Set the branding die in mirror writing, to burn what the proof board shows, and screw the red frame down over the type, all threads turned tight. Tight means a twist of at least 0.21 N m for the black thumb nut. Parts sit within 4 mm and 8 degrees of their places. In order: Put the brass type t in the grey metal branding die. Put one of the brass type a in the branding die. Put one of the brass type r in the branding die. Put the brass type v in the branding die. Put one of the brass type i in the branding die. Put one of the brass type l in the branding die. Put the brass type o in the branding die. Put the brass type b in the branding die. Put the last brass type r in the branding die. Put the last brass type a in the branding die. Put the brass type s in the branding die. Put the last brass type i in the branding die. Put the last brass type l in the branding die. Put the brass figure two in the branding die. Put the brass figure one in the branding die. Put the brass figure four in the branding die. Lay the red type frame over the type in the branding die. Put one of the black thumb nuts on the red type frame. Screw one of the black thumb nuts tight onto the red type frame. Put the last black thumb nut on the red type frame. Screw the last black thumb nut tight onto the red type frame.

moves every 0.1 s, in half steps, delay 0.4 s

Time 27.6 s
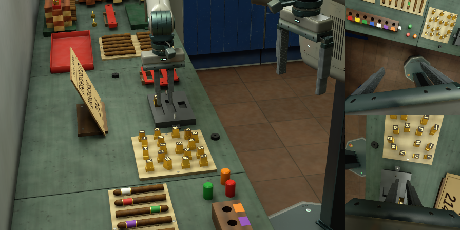C528 R490710654500600500401500484026e490629741 L574651565500600500449500586128e641603517

R550506334
R543510355
R532516393
R521520427
R512522461
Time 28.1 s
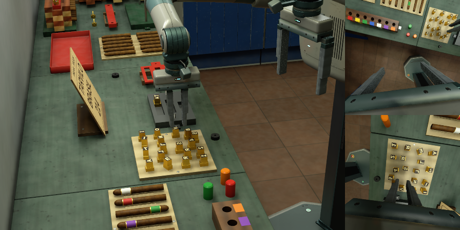C528 R500710618501600501401501484026e489628704 L574651565500600500449500586128e642603517

R505520482
R502514496
hold
hold
hold
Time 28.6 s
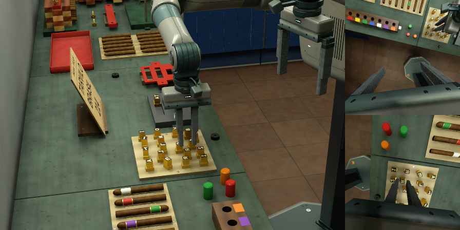C528 R505714599500600501401501484026e494631683 L574651564500600500449500586128e642603517

hold
hold
hold
R500498504
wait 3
R500510504500498500500
R500524504
R500534504
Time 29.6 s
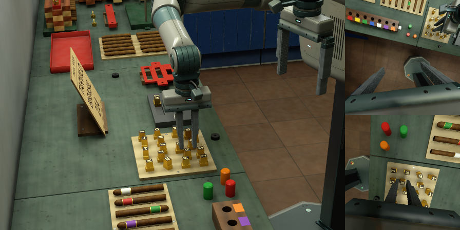C528 R505715599500600500401500484026e494633682 L574651564500600500449500586128e642603517

R501534503500498500500
R503528504
R504520502
R501512503
hold
hold
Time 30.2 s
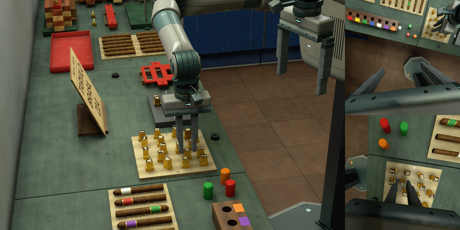C528 R505720599500600500401500483026e494635682 L574651564500600500449500586128e642603517

R501500503499500502474
hold
hold
hold
hold
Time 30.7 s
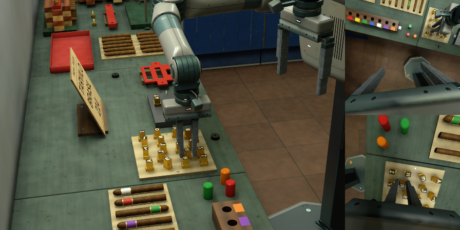C528 R505723599500600500402500482026e494637682 L574651564500600500449500586128e642603517

hold
R501482503
R501464503
R501444503e501466503
R500436504e502460501
R499442515
R493456530
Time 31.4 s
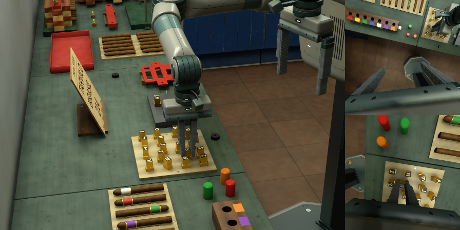C528 R505723599500600500402500482017e494637682 L574651564500600500449500586128e642603517

R484470560
R476480592
R466484624
R461486651
R457490667501502498500
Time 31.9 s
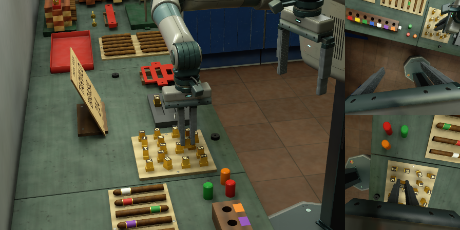C528 R505712601499600500402499482017e494630684 L574651564500600500449500586128e642603517

R455492675e489498671
R454496677e499500672
R454498677e511498671
R454500677
R456502673
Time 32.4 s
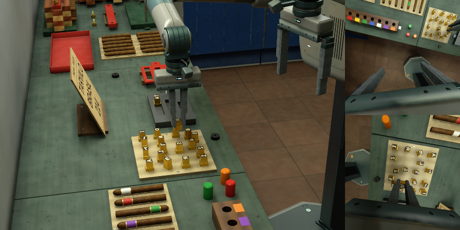C528 R498709623499600499402499483017e489628707 L574651565500600500449500586128e642603517

R460504660
R464508640
R473512606
R482518572
R492528541e511510531
